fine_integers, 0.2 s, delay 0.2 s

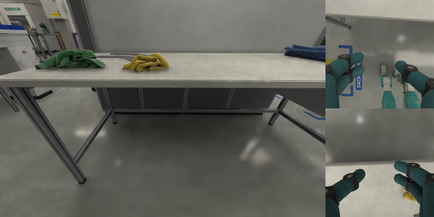R 462 -151 1022, 17 -1 -98, 1 100 -1, 45, tips 0 -32 146, 12 30 147, -12 31 147. L 463 194 1020, 18 -1 -98, -1 -100 1, 50, tips 0 34 146, 12 -33 147, -12 -33 147. Base. Head 0 32. Camera 184 0 932, 85 0 -53, 0 -100 0
46173,-15132,102240,88,29669,-128,4549,0,-3204,14594,1152,3045,14661,-1151,3065,14654,46315,19391,102035,31223,-164,2771,4959,0,3388,14569,1151,-3303,14684,-1152,-3258,14684,0,0,0,-12,5602

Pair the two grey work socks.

46285,-15126,102168,89,29687,-136,4590,0,-3270,14595,1152,3081,14653,-1152,3070,14649,46429,19365,101981,31223,-164,2744,4957,0,3415,14573,1151,-3245,14687,-1151,-3284,14687,9439,6074,-36,-14,5601
